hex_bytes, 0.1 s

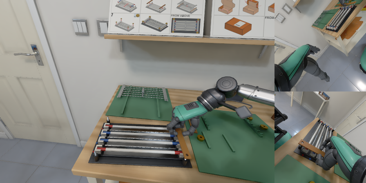R 160 338 286, -9 99 -10, -100 -9 3, 7, tips 17 31 107, 18 61 109, 6 45 62, -10 43 56, -22 42 51. L -403 192 50, -1 100 0, -42 -1 -91, 96, tips 15 12 123, 21 -106 124, 4 -106 125, -13 -107 122, -28 -104 102. Base. Head -6 14. Camera 1202, 1 49 87, 100 -3 0

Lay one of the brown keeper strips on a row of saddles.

7FE7FB810800800800FFF800800800800800800800800800800800800800800800800800800800800800000800800800800800800800800800800800800800800800800800800800800
